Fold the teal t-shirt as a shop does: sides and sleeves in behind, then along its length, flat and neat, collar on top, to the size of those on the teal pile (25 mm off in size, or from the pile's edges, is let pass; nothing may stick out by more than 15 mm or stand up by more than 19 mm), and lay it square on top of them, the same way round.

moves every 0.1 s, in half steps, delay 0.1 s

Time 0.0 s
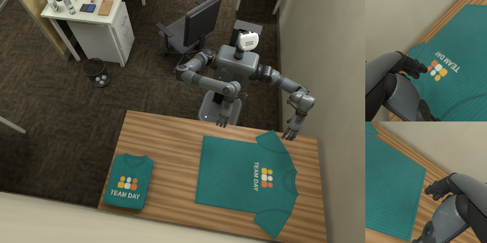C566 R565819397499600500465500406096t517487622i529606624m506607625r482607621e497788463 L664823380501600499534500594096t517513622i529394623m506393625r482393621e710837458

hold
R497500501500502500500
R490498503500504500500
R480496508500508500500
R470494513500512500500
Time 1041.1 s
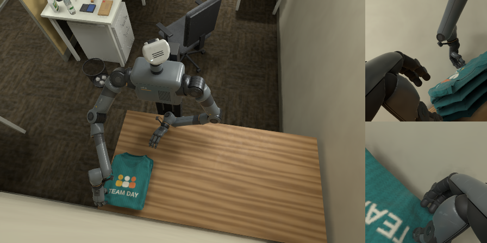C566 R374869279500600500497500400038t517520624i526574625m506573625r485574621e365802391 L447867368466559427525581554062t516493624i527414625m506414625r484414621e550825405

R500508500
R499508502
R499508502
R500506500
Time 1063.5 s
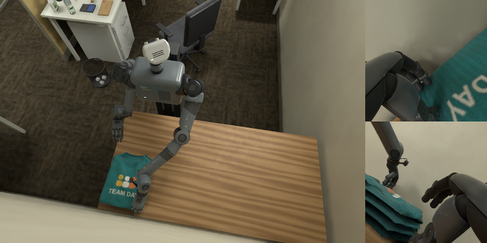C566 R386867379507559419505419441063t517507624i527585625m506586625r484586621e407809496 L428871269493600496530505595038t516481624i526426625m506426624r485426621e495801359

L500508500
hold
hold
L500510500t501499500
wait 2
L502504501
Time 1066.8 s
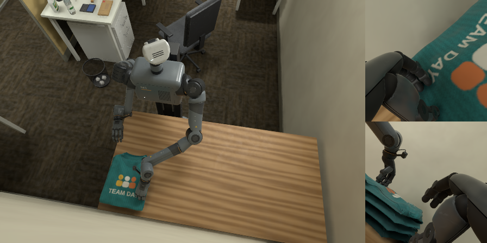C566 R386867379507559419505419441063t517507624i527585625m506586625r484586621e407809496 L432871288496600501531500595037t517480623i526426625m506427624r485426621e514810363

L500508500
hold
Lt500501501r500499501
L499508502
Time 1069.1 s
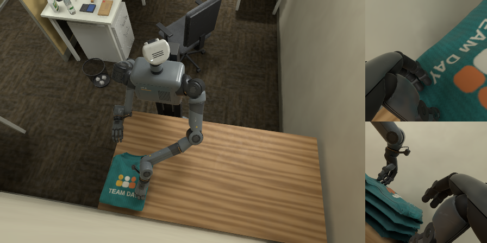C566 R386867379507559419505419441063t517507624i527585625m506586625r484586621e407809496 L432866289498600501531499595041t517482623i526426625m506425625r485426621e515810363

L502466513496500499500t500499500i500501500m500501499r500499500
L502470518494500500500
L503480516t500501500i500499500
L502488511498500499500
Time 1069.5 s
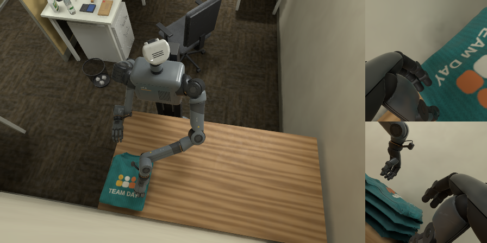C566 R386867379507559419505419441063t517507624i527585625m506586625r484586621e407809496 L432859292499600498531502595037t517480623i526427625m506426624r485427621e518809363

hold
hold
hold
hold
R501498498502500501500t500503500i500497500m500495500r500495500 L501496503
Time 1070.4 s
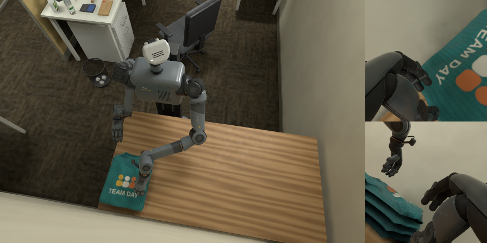C566 R386866378507561421505421439047t517514624i526578625m506577625r485577621e406808496 L433857294499600498531502595037t517480623i526427625m506426624r485426621e520810363

R495478477520500503500t500503500 L507474517e517492495
R495474473520500503500t500504499i500495499m500497499 L508472520502502501500
R495474471521500501500t500502500i500499500m500499500 L510472520502502501500
R494474468523500502500 L508472520503502499500
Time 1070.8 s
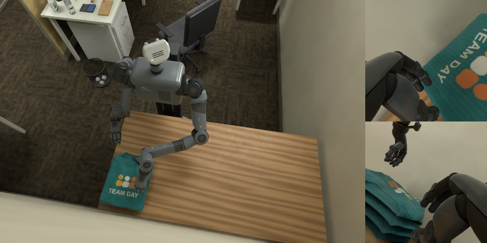C566 R385862373506572431506431428038t517519624i526573625m506574625r485574621e400806498 L434851298499600498532502595037t517480623i526427625m506426624r485426621e524809363

R492474468522500504500t500499500 L509474522503502499500
R492474468520500503500 L507476522503504499500
R493474466523500502500 L509474522
R494476464523498502500 L509474522503502499500
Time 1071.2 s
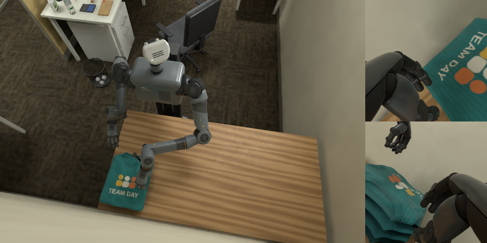C566 R384857366505583444507444418038t517520624i526574625m506574625r485574621e385804496 L436846302500600500534501594037t517480623i526427625m506426624r485426621e527808363

R492476461523500502500 L508476524503502499500
R489476458523500502500 L508478524503502499500
R489476458523500502500 L510478525503502499500
R489476458522500504500 L510476525503504499500
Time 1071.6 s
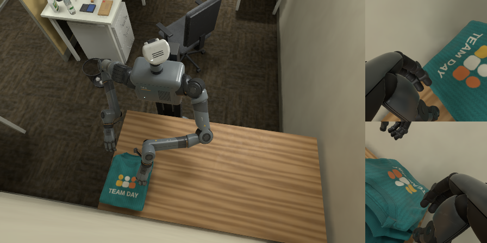C566 R382852359504591459508459409038t517520624i526574625m506574625r485574621e362798485 L438840308500600501535499594037t517480623i526427625m506426624r485426621e530808364

R489474458522500504500 L510476527
R489474458523500502500 L510478527503502499500
R491472461521500501500e439436415 L510478527503504499500
R489470464520500503500 L510478527
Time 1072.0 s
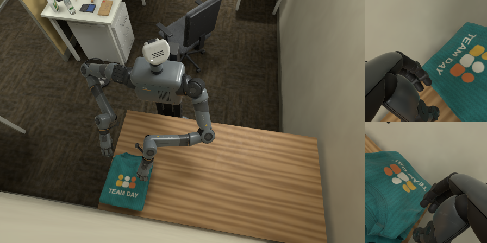C566 R380847350503597476509475403038t517520624i526574625m506574625r485574621e344787466 L440835314501600502537498593037t517480623i526427625m506426624r485426621e532808364

R488466468518500502500 L510480527e513494498
R491460471518500502500 L512480527503502499500e513494498
R490454473518500502500 L512478527503504499500
R489450477516500502500 L510480527503504499500
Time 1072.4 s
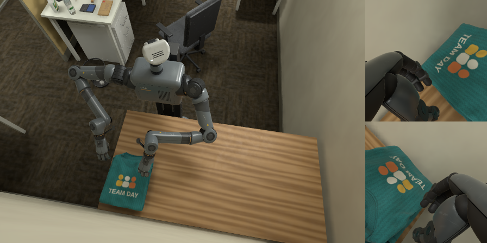C566 R377841344501600490509490401038t517520624i526574625m506574625r485574621e335773451 L442831320502600503539497592037t517480623i526427625m506426624r485426621e535807364

R490448480515500501500 L510482527
R493454485513500500500 L508486524502502501500
R493462489511500500500 L508488520
R496474494 L506492513501502498500
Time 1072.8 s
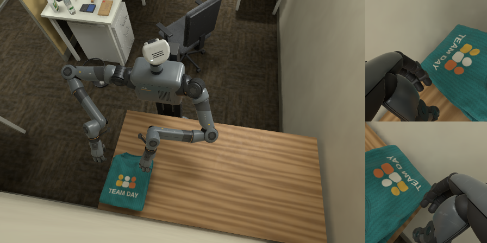C566 R375830339500600502509502400038t517520624i526574625m506574625r485574621e333763443 L444827325502600504541496591037t517480623i526427625m506426624r485426621e537807365

R498484495504500499500 L504496508501502498500
R499492497 L501498504
R500498500500500500500
R500500500
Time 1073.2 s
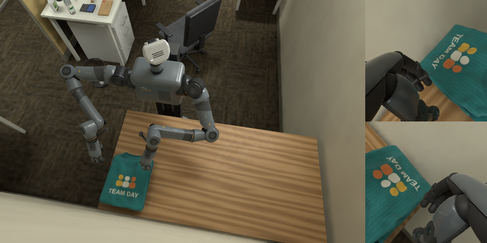C566 R374826339500600506509505401038t517520624i526574625m506574625r485574621e333761441 L445826327503600505542495591037t517480623i526427625m506426624r485426621e538807366

hold
R500500500t500503500i500496500m500497500r500497500
R500504500t500505500i499494500m500495500r500495500
R498510499500502500500t500505500i499494500m500495500r500495500
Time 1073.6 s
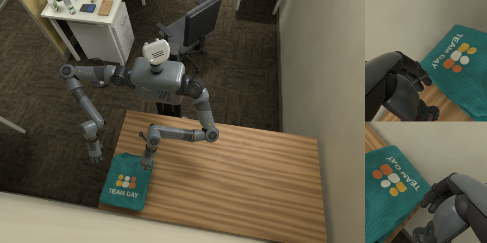C566 R374827339500600505509505401035t517521624i526571625m506572625r485572621e333760441 L445826327503600505542495591037t517480623i526427625m506426624r485426621e538807366

R497518501500506500500t500505500i500496500m500495500r500495500
R495528502498510499500t500501500m500499500
R495538502497512501500t501506499i500495499m500498499
R493546502497514501500t500501500i500499500m500499500
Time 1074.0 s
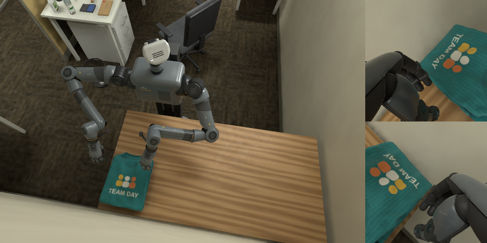C566 R373831339500600504504504400025t517526624i525566625m506567625r486567621e333764441 L445826327503600505542495591037t517480623i526427625m506426624r485426621e538807366

R493548502497516501500t500503499i500498499m500498499
R492552504498516499500t500499500i500502500m500499500
R492550504498516499500
R494550504497516501500
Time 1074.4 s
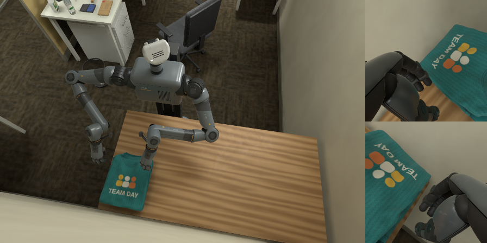C566 R372842339501600503492503400021t517528623i525565624m506566624r486567621e334774442 L445826327503600505542495591037t517480623i526427625m506426624r485426621e538807366

R492550504497516501500
R492550506498516499500
R489550507497518497500
R490550509497518497500
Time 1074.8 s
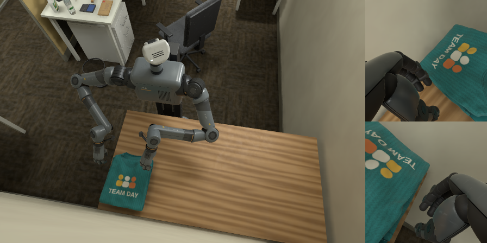C566 R370853340501600501480501402022t517527623i525566625m506566624r486567621e337785444 L445826327503600505542495591037t517480623i526427625m506426624r485426621e538807366

R492550510497516497500
R495548509498514495500e516532510
R496548505496512492500e516530510
R499548504496510492500e518530509
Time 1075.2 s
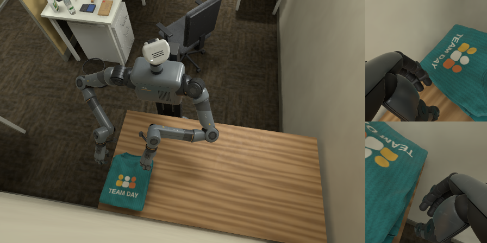C566 R368863341505600498468500405022t517527623i525566625m506566624r486567621e341793447 L445826327503600505542495591037t517480623i526427625m506426624r485426621e538807366

R501540503496508492500
R501532503498506493500
R501522503498502495500
R499512502499502497500
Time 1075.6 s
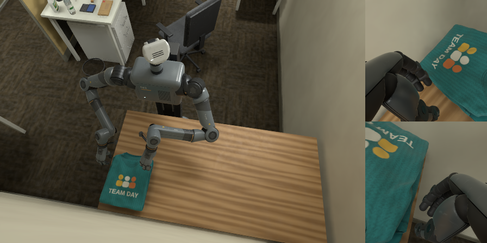C566 R369872342510599496463500407022t517527623i525566625m506566624r486567621e344798449 L445826327503600505542495591037t517480623i526427625m506426624r485426621e538807366

R500506500
R500502500500500500500
hold
hold
hold
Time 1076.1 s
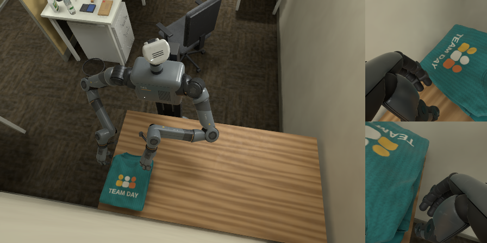C566 R369873342511599496463500407022t517527623i525566625m506566624r486567621e345800449 L445826327503600505542495591037t517480623i526427625m506426624r485426621e538807366

R502500501
R504500499
R507500498499500497500
R509500499
R509500499499500497500
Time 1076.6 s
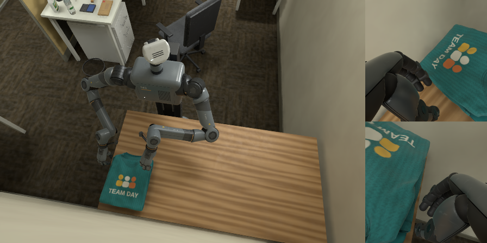C566 R370873342512599495463500407022t517527623i525566625m506566624r486567621e345800449 L445826327503600505542495591037t517480623i526427625m506426624r485426621e538807366

R511500500499500497500
R511500500499500497500
R511502500499500497500
R511502500499500497500
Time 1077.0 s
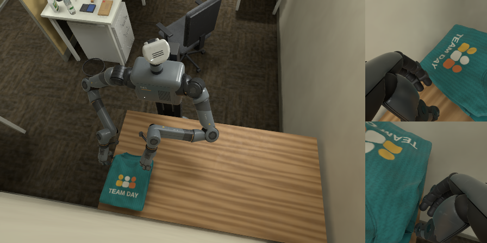C566 R372873342514599494463500407022t517527623i525566625m506566624r486567621e346801449 L445826327503600505542495591037t517480623i526427625m506426624r485426621e538807366

R509500499499500497500
R509500499499500497500
R509500499
hold
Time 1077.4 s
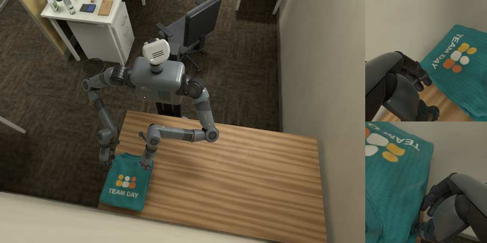C566 R374873341516599493463500407022t517527623i525566625m506566624r486567621e346802450 L445826327503600505542495591037t517480623i526427625m506426624r485426621e538807366

R503500499
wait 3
R497500501
R491500501
R489500502
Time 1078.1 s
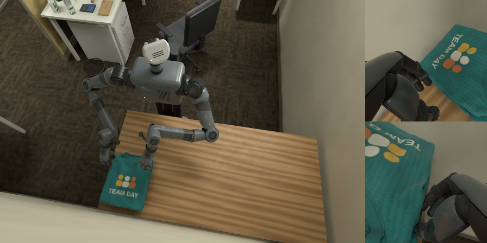C566 R374873341516599493463500407022t517527623i525566625m506566624r486567621e347802449 L445826327503600505542495591037t517480623i526427625m506426624r485426621e538807366

R486498504
R486498504501500503500
R487498502
R487496500501500503500
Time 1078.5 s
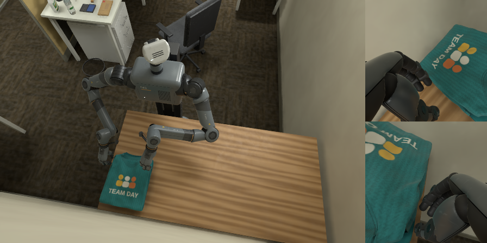C566 R371873342515599494463500407022t517527623i525566625m506566624r486567621e346801450 L445826327503600505542495591037t517480623i526427625m506426624r485426621e538807366

R487494500501500503500
R489494500501500504500
R493496502
R496498501501500503500
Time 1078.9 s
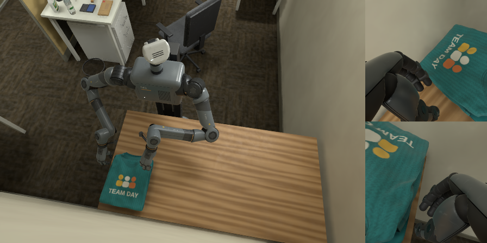C566 R369872342513599495463500407022t517527623i525566625m506566624r486567621e345799450 L445826327503600505542495591037t517480623i526427625m506426624r485426621e538807366

R497498501
hold
hold
hold
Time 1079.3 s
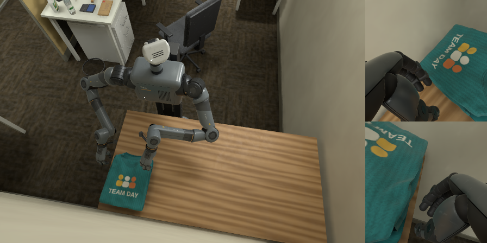C566 R368872342512599495463500407022t517527623i525566625m506566624r486567621e344799450 L445826327503600505542495591037t517480623i526427625m506426624r485426621e538807366

R499498502t500494500i501506500m500507500r499506500 L501502504497500501500t500506500i501494500m500494500r499494500
R498496506497498503500t500488500i501512500m500512500r499511500 L501504509495500502500t500512500i501488500m500488500r499489500
R494492511495494507500t500484500i502516500m500516500r499515500 L504508518492500504500t500516500i501484500m500484500r499485500
R493488519493492508500t500482500i502517500m500517500r498517500 L506514525490500505500t500518500i502483500m500483500r498483500
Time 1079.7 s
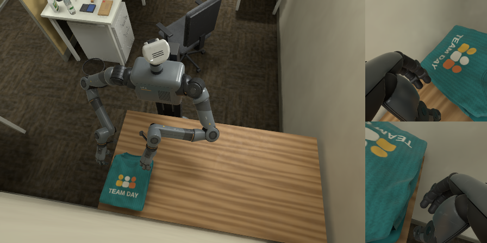C566 R368871343510599494464498407039t517519623i526574625m506575624r485575621e344799451 L445826328501600502542498591054t517488623i527418625m506417624r484418621e539808367

R491484525490490509500t500482500i502517500m500517500r499516500 L507520534487500508500
R492482529487488512500t500486500i501513500m500514500r499514500 L508522539481500510500
R498484531485488512500i501508500 L507526541480500510500
R501488534483488511500e515492554 L506528542480500510500
